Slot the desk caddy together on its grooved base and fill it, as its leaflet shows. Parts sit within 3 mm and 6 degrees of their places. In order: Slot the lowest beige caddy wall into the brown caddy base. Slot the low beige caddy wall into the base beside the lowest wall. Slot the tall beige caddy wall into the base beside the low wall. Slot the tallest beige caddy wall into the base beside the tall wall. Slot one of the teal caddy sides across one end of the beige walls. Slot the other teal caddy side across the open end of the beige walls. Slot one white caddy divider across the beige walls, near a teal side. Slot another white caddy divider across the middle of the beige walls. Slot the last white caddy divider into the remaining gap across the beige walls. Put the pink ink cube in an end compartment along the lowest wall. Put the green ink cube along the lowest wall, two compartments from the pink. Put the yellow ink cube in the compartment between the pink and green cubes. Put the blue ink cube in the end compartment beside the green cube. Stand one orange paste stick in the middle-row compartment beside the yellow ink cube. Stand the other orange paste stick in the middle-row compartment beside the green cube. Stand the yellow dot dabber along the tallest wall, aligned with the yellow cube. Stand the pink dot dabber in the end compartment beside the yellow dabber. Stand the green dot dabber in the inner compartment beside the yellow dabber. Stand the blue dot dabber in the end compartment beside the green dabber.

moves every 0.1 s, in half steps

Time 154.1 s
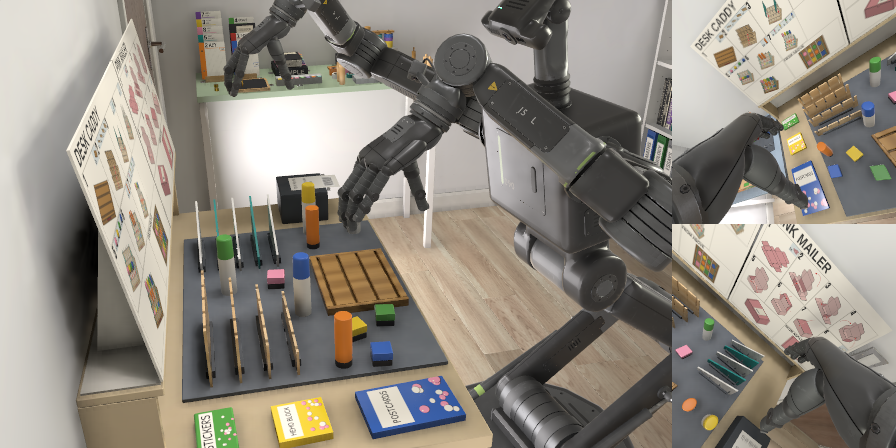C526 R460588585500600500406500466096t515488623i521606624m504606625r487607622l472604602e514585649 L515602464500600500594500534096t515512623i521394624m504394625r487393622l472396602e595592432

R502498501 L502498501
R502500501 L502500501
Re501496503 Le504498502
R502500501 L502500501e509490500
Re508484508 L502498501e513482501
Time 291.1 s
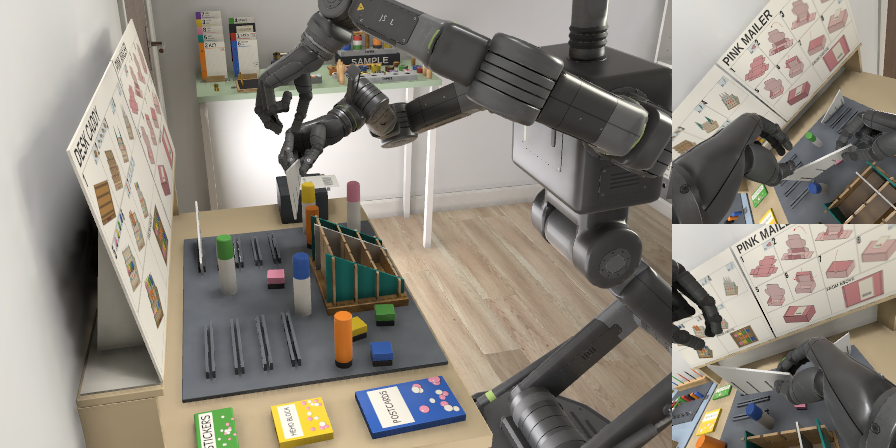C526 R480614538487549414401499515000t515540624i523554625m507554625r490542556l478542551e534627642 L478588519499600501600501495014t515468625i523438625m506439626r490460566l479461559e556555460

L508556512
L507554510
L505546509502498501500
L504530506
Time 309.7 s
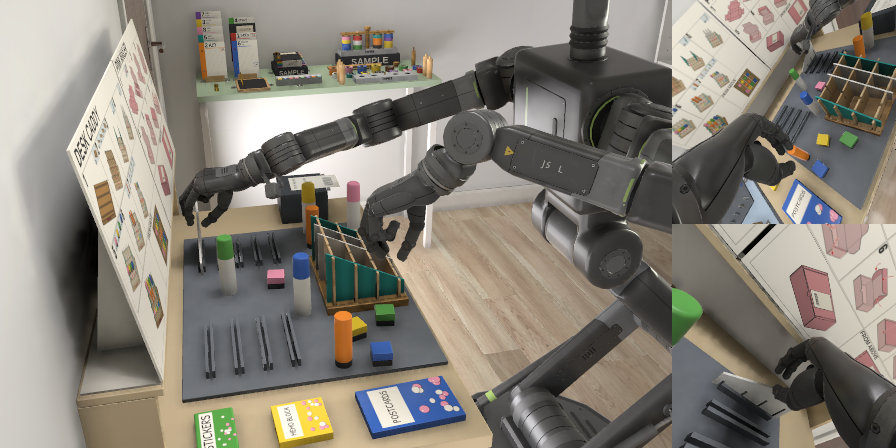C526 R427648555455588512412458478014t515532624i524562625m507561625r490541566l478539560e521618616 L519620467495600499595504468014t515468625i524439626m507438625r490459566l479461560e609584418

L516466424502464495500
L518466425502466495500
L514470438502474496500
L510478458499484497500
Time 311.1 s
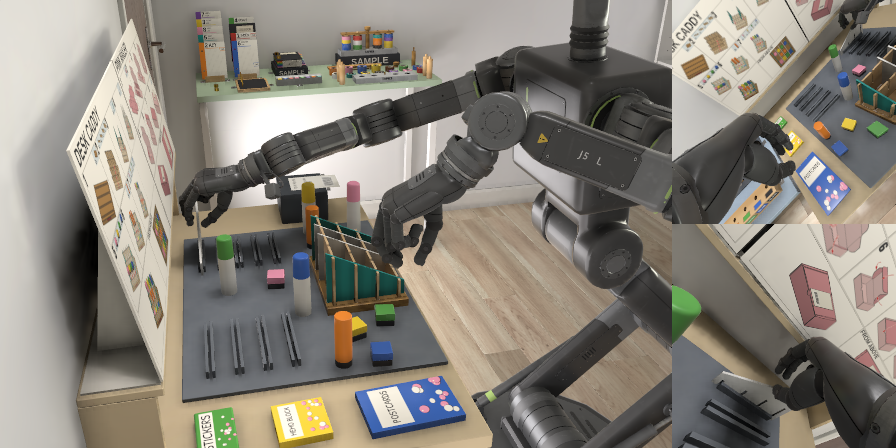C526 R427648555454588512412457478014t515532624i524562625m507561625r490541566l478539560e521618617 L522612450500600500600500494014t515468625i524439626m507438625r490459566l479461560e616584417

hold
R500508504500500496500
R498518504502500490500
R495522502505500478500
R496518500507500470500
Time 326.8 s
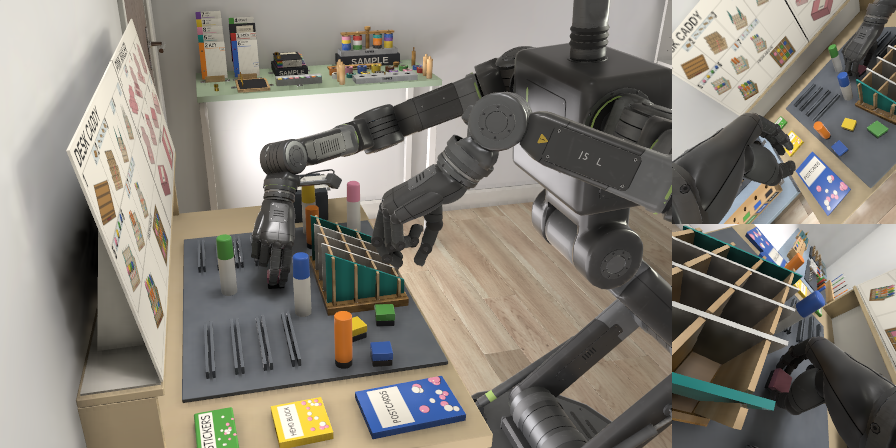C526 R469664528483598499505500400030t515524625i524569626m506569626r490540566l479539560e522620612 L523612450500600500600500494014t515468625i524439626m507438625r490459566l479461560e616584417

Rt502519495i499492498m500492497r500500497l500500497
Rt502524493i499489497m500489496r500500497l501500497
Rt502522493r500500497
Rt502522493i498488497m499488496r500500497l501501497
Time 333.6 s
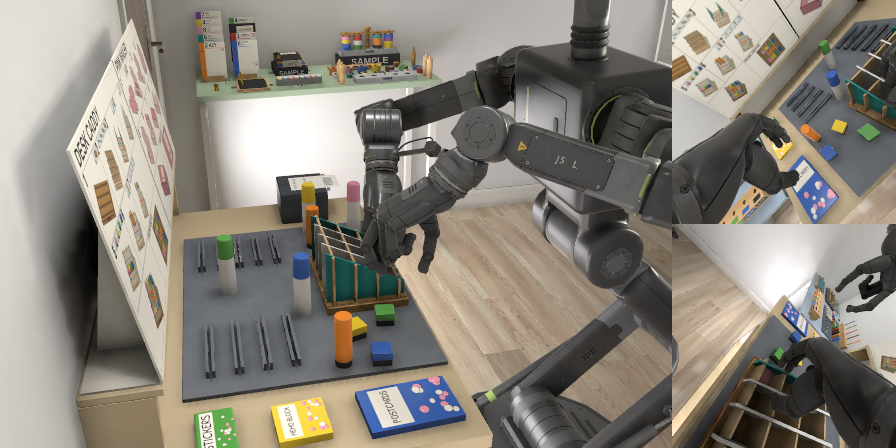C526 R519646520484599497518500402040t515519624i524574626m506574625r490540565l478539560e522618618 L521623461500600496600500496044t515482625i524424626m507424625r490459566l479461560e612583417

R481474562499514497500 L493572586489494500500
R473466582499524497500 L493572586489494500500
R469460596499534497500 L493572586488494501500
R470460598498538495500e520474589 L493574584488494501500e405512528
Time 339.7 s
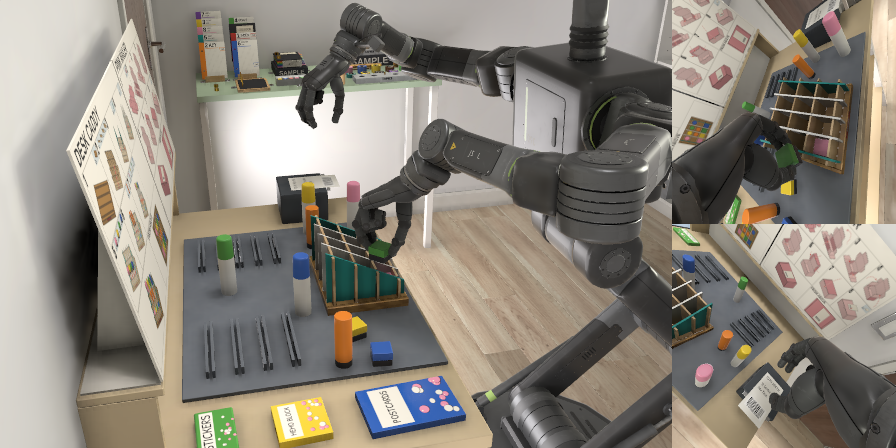C526 R491612607500600500411500455040t515519624i524574626m506574625r490540566l478539560e554596677 L517639509489598486580500441028t514474624i523432625m506431625r490458556l478458551e576583430

L500496546500540500500e478488514
L500498546500542500500
L500498546502540501500
L499500548502540501500
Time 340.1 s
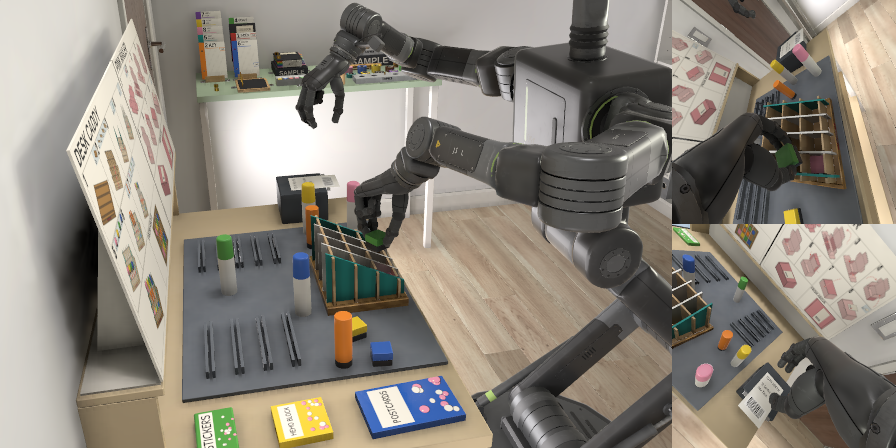C526 R491612607500600500411500455040t515519624i524574626m506574625r490540566l478539560e554596677 L517638518486598489561500421028t514474624i523432625m506431625r490458556l478458551e571581433

L500500550500540500500
L499500552500542500500
L500500555500540500500
L499502556502538501500
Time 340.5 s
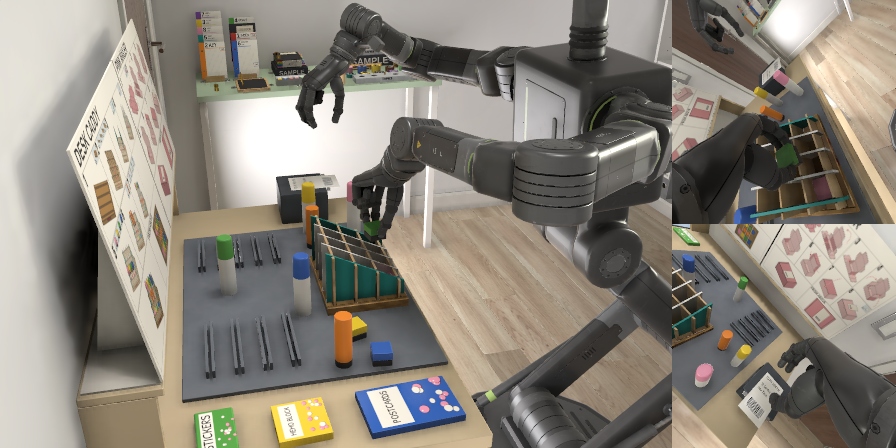C526 R491612607500600500411500455040t515519624i524574626m506574625r490540566l478539560e554596677 L516639529484598493536500407028t514474624i523432625m506431625r490458556l478458551e564582439

L499506548502530501500
L500512529500520500500e477506523
L501516512500512500500e489504510
L502522501
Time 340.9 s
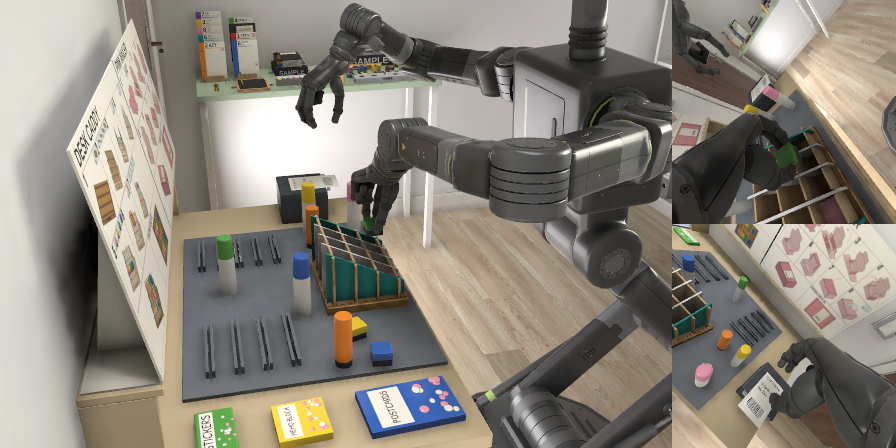C526 R490612608500600500411500455040t515519624i524574626m506574625r490540566l478539560e553596677 L516641536483598496521500402027t514474624i523432625m506431625r490458556l478458551e559583444

L503520497
hold
hold
hold
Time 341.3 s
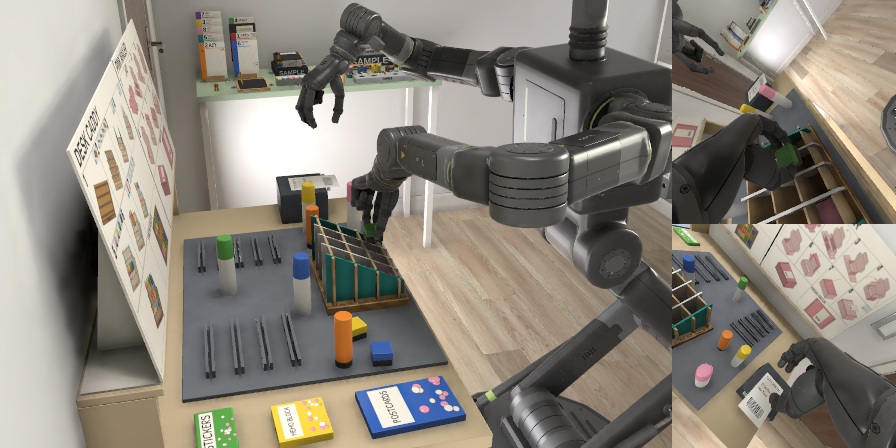C526 R491612607500600500411500455040t515519624i524574626m506574625r490540566l478539560e553596677 L516644536483599497520500402027t514474624i523432625m506431625r490458556l478458551e559584444

L503504499
L503510497499498502500
L503514497t501477493i499513497r499499500
L503510497
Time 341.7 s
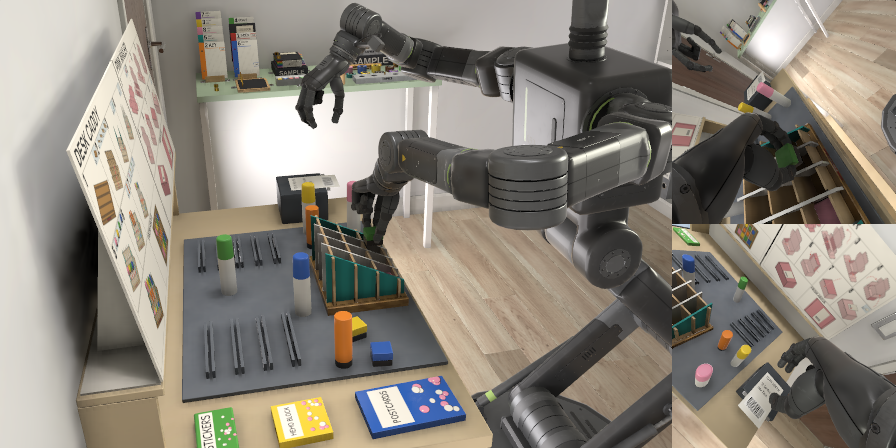C526 R490612607500600500411500455040t515519624i524574626m506574625r490540566l478539560e553596677 L516646536483598496521500402027t513474624i524432626m506431625r490457556l478458551e559585444

L503510499
L503512499
L503514499
L502516496
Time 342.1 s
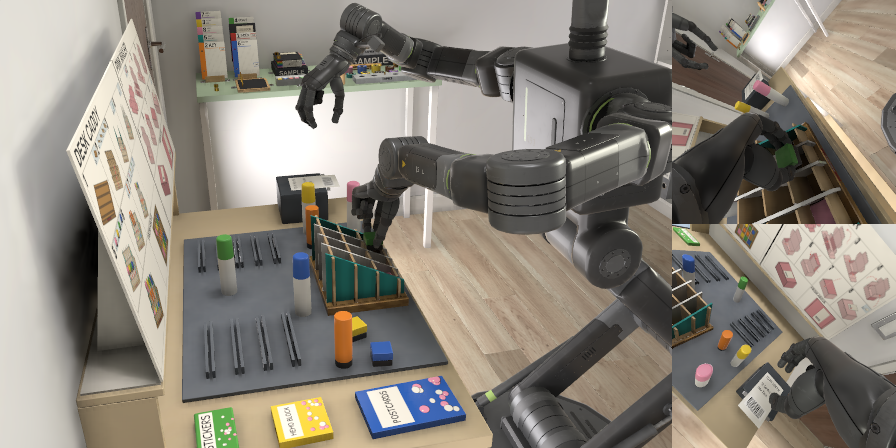C526 R491612607500600500411500455040t515519624i524574626m506574625r490540566l478539560e553596677 L516649536483598496521500402027t512474624i524432626m506431625r490457556l478458551e559587444

L502512496
L501508498t503483495i499510497m500508497
L503504499t501494499i500503499m500503499
L503502499t500501500i500499500m500499500
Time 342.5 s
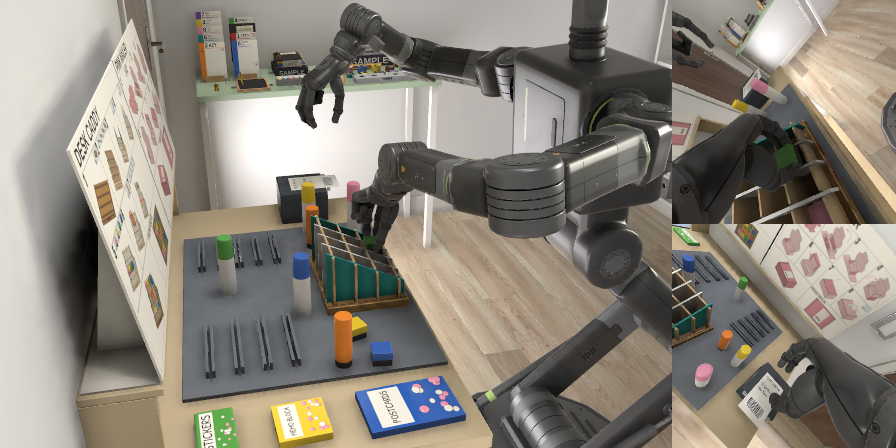C526 R491612607500600500411500455040t515519624i524574626m506574625r490540566l478539560e553596677 L516651536482598496521500402029t513475624i524432625m506431625r490457556l478458551e559588444

L503502499i500498500
Lt500501499i500498500m500497500
Lt500501500i500497500m500496501
Lt500505500i500495500m500493501r500501501l500501501
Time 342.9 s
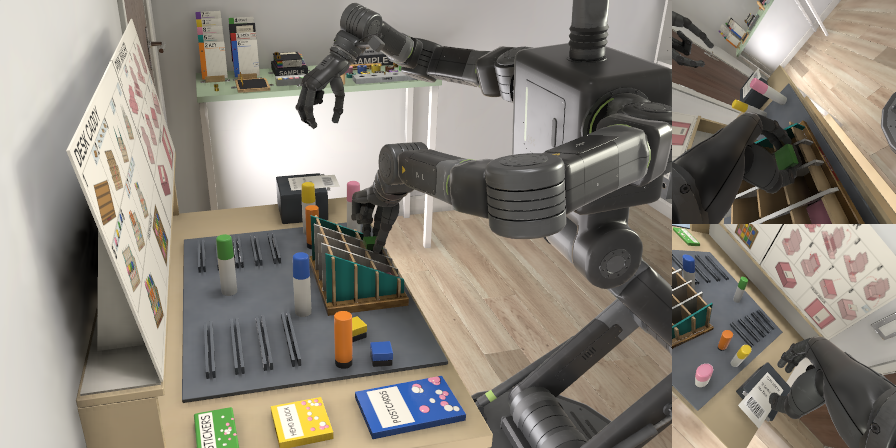C526 R491612607500600500411500455040t515519624i524574626m506574625r490540566l478539560e553596677 L516651536482598496521500402034t512478624i524428626m506430624r490457556l478458551e559588444

Lt502505500m500492501r500500503
Lt502503500m500491502r500502506l501502505
Lm500499501r500501503l501501504
Lm500503500r501503504
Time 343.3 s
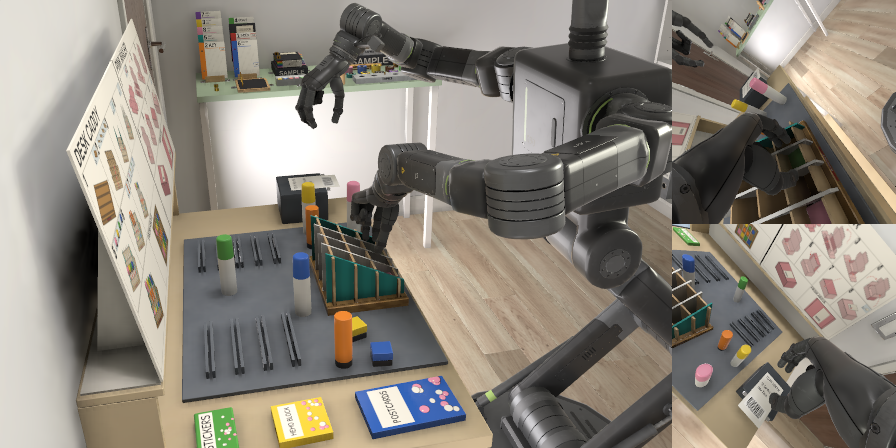C526 R490612607500600500411500455040t515519624i524574626m506574625r490540566l478539560e553596677 L516651536483598496521500402043t514481624i524425626m506422626r490459561l478460555e558588444

Li500501500r500502503l500500502
L503490497r500501503
L503478497r500500502l500500502
L503466499
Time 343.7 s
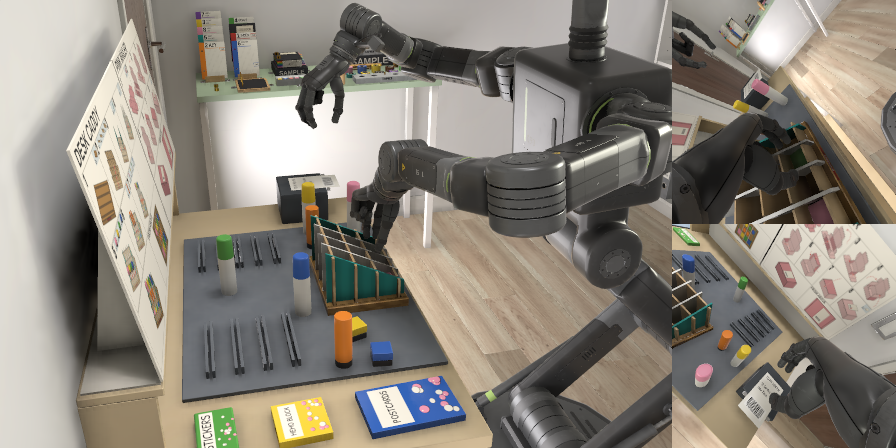C526 R490612607500600500411500455040t515519624i524574626m506574625r490540566l478539560e553596677 L516649536483598496521500402041t514481624i524426625m506425625r490461565l478460558e559588444

L503460499t501499500r500499501l500500502
L503460497t501502500i500497500m500498500r500499501
L502464495l501500501
L498470479500498500500e514482489
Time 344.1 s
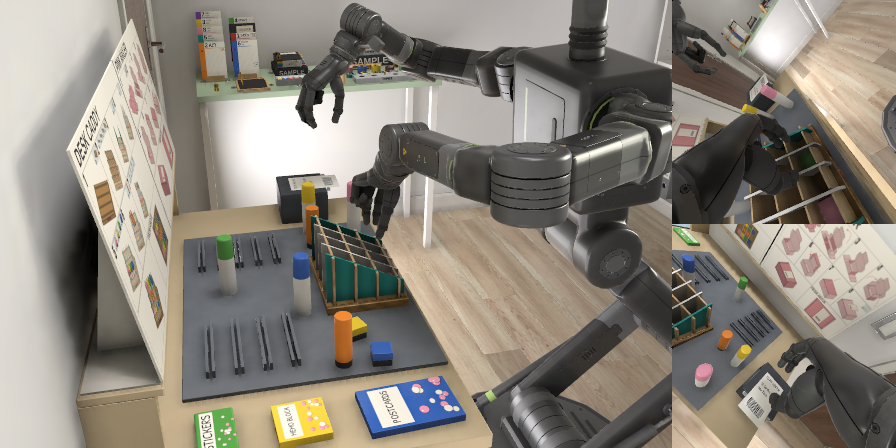C526 R491612607500600500411500455040t515519624i524574626m506574625r490540566l478539560e553596677 L516642535482598496521500402045t515483624i524423626m506423625r490460566l479460559e559584443

L492478453500494500500e526488476
L486484424500490500500e545490458
L482494402501484498500
L479492390500480500500
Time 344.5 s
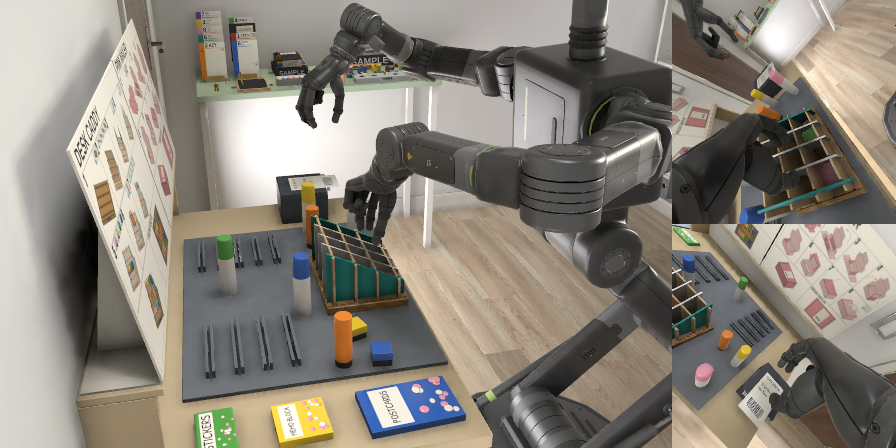C526 R491612607500600500411500455040t515519624i524574626m506574625r490540566l478539560e553596677 L513639520483598495529500404045t515483624i524423626m506423625r490460566l479460559e567583436

L478498386500478500500
L479498384500478500500
L478500386500478500500
L481502395500480500500e549504473
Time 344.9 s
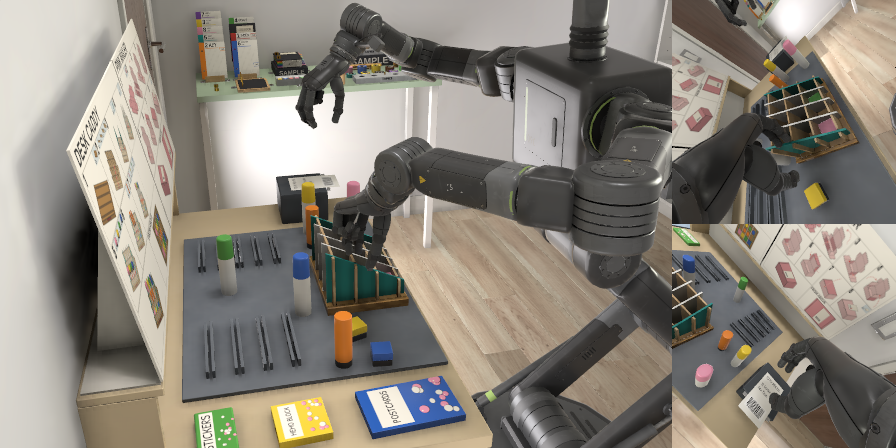C526 R491612607500600500411500455040t515519624i524574626m506574625r490540566l478539560e554596677 L508639498484598493543500410045t515483624i524423626m506423625r490460566l479460559e580585427

L482508407500484500500e539504480
L489526432500490500500e528510486
L494550460500494500500
L499566482
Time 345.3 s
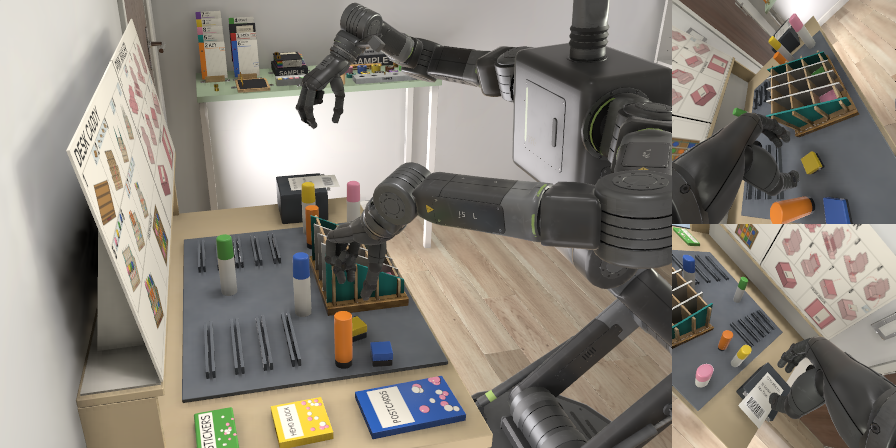C526 R491612607500600500411500455040t515519624i524574626m506574625r490540566l478539560e553596677 L505647486485599492549500413045t515483624i524423626m506423625r490460566l479460559e586587424

L500564496
L500552500
L502538501
L503524499
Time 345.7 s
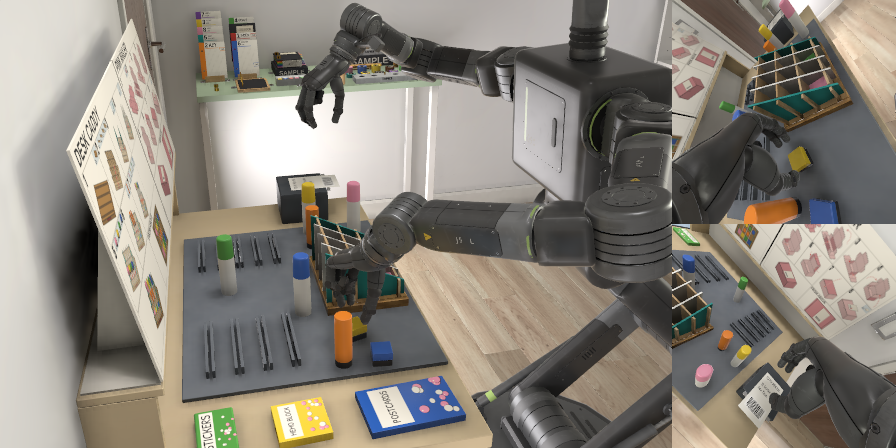C526 R491612607500600500411500455040t515519624i524574626m506574625r490540566l478539560e553596677 L505657485485599492549500413045t515483624i524423626m506423625r490460566l479460559e585592425

L503510499
hold
hold
L502508501
L502520501500498500500
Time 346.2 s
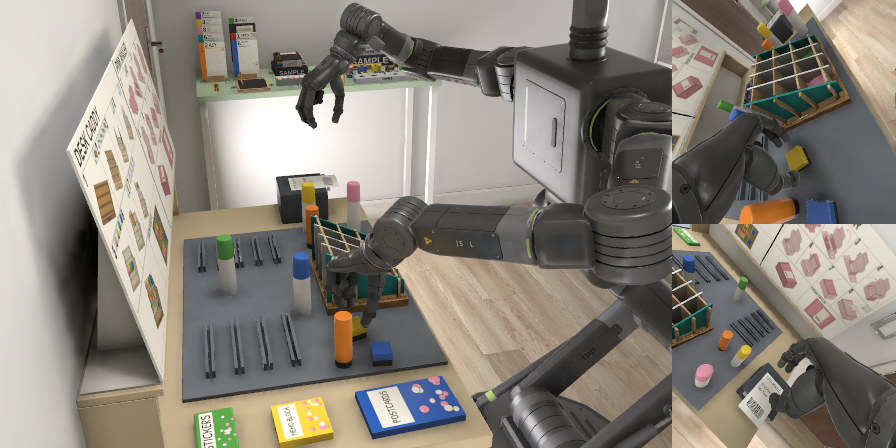C526 R491612607500600500411500455040t515519624i524574626m506574625r490540566l478539560e553596677 L505658485485598492549500413045t515483624i524423626m506423625r490460566l479460559e585593425

L502528501
L503526499t500497500i500503500m500503500
L503518499t500495500i500505500m500505500e494502504
L502510501t500495500i500506500m500505500
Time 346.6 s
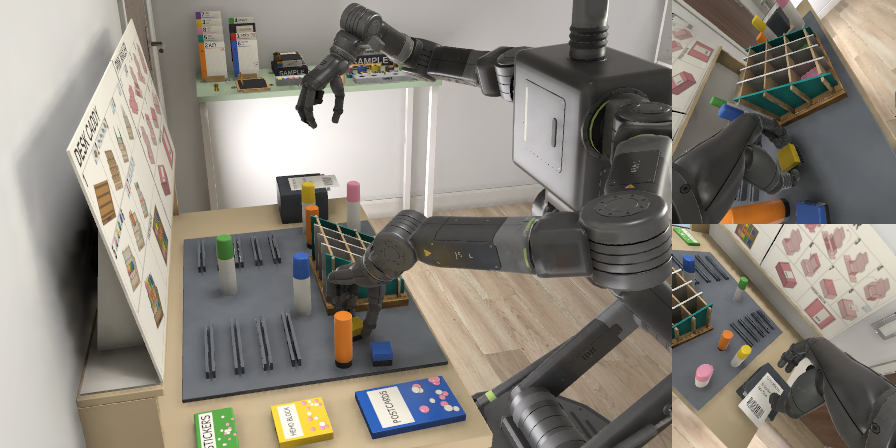C526 R491612607500600500411500455040t515519624i524574626m506574625r490540566l478539560e553596677 L506663485485599492550500413040t515481624i524426626m506426625r490460566l479460559e584595425

L500500500499500502500t500496500i500506500m500505500
L502500501t500496500i500506500m500505500
Li500506500m500505500
Lt500501500i499501500m500505500
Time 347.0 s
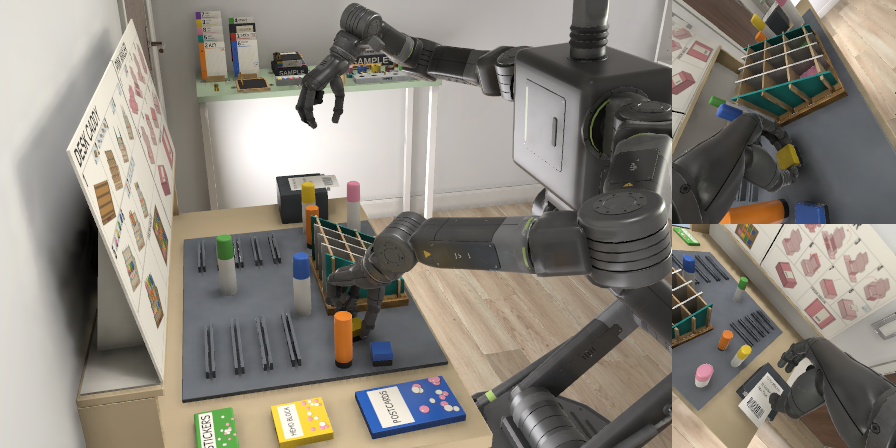C526 R491612607500600500411500455040t515519624i524574626m506574625r490540566l478539560e554596677 L505664485485598491550500413031t515477624i524432626m506431626r490460566l479460559e584594425

Lt500495499i499503499m500502499
Lt501485497i499506498m500505498r500500498l500500498
Lt502476493i499510497m500508496r500500497
Lt502477493i499511497m500509496r500500497l500500497
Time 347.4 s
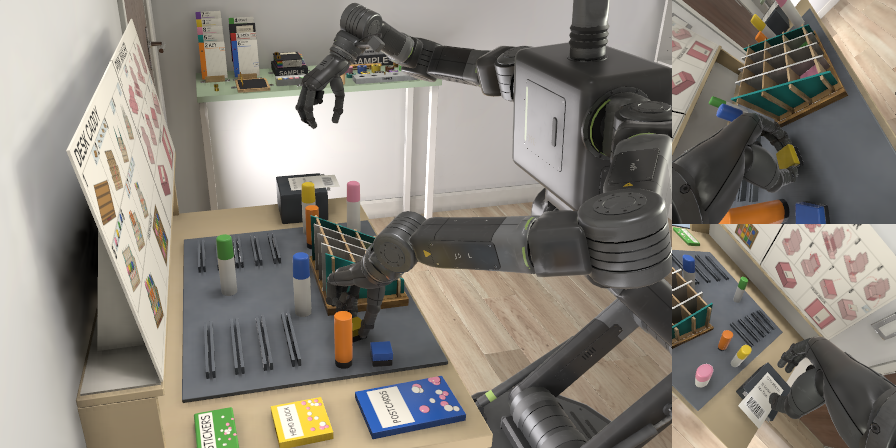C526 R491612607500600500411500455040t515519624i524574626m506574625r490540566l478539560e554596677 L505664486485598491550500413028t515476624i524433625m506432625r490460564l479460558e584594425

Lt502477494i498512497m500511496r500500497
Lr500500497l501499498
Lr500500497l501499498
Lr500500497l500499498
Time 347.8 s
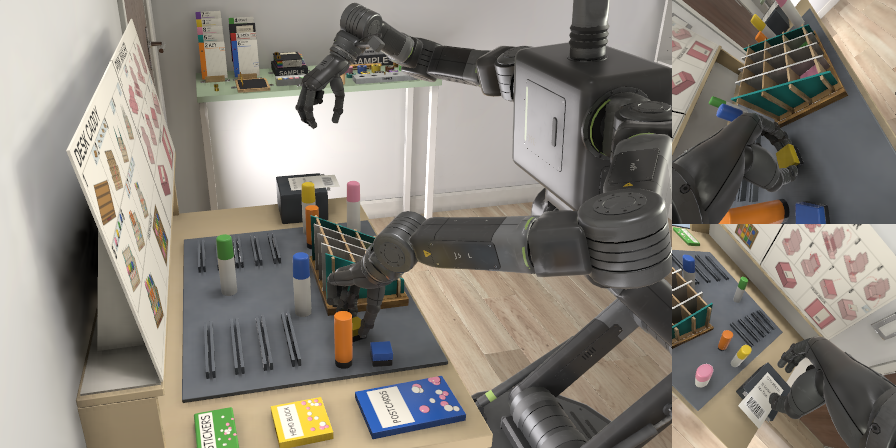C526 R491612607500600500411500455040t515519624i524574626m506574625r490540566l478539560e554596677 L505664486485598491550500413028t515475624i523433626m506433625r490460560l479459554e584594425

L503496499
L503486499r500499497l500500498
L503472499
L502454501l500499498
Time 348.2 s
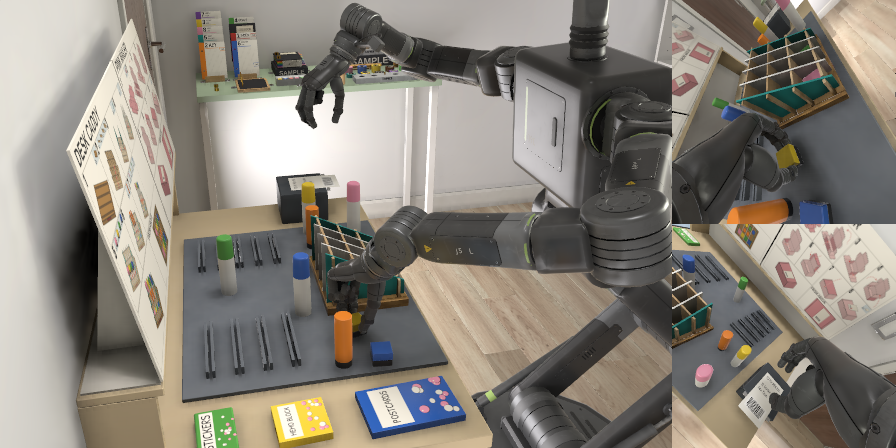C526 R491612607500600500411500455040t515519624i524574626m506574625r490540566l478539560e554596677 L505661485485598491550500413028t515475624i523433626m506433625r490459557l479459552e584594425

L502438501
L502432501r499499499
L503442499
L502454501
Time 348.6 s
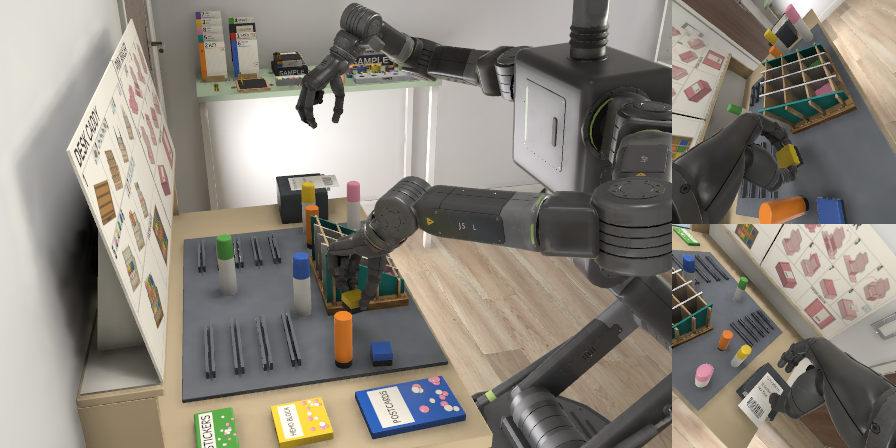C526 R491612607500600500411500455040t515519624i524574626m506574625r490540566l478539560e554596677 L505649486484598491550500413028t515475624i523433626m506433625r490458556l478458551e586590424

L502460501
L503454512500502500500e497478501
L511442529500508500500e491472505
L519440556500514500500e480474511
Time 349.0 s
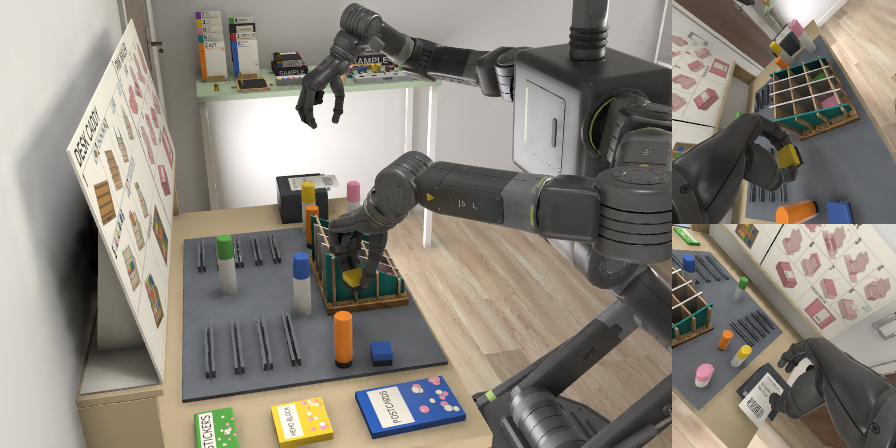C526 R491612607500600500411500455040t515519624i524574626m506574625r490540566l478539560e553596677 L507639489484598492547500412028t515475624i523433626m506433625r490458556l478458551e585586424

L526452584500520500500e469478517
L533472604500524500500e454486526
L535488609500528500500e447488531
L535498609501528498500e443494534
